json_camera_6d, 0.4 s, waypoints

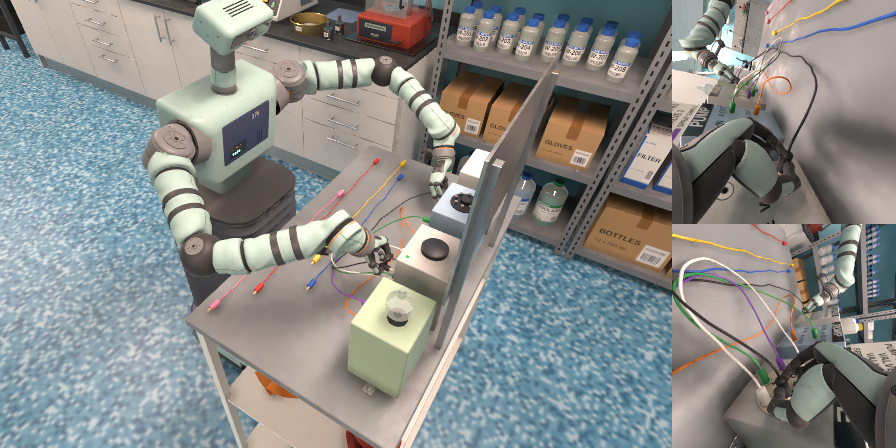R 116 105 1016, 38 82 43, 54 -57 62, 3, tips 14 27 91, 16 48 91, 5 38 52. L 320 -76 1288, 37 82 43, 53 -57 62, 3, tips 15 -28 90, 15 -49 91, 6 -38 53. Base. Camera 864, 1 -73 -68
{"right": {"position": [0.116, 0.105, 1.016], "rotation": [-0.753, 0.003, 0.658, 0.538, -0.571, 0.619], "gripper": 0.003, "thumb": [0.014, 0.027, 0.091], "index": [0.016, 0.048, 0.091], "middle": [0.005, 0.038, 0.052]}, "left": {"position": [0.320, -0.076, 1.288], "rotation": [-0.758, 0.004, 0.652, 0.534, -0.570, 0.624], "gripper": 0.003, "thumb": [0.015, -0.028, 0.090], "index": [0.015, -0.049, 0.091], "middle": [0.006, -0.038, 0.053]}, "base": [0.000, 0.000, 0.000]}

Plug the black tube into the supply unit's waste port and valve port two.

{"right": {"position": [0.122, 0.108, 1.013], "rotation": [-0.747, -0.021, 0.665, 0.558, -0.563, 0.609], "gripper": 0.000, "thumb": [0.015, 0.032, 0.088], "index": [0.016, 0.043, 0.088], "middle": [0.005, 0.038, 0.052]}, "left": {"position": [0.326, -0.073, 1.284], "rotation": [-0.758, 0.004, 0.652, 0.534, -0.570, 0.624], "gripper": 0.000, "thumb": [0.016, -0.032, 0.089], "index": [0.016, -0.044, 0.088], "middle": [0.006, -0.038, 0.053]}, "base": [0.000, 0.000, 0.000]}
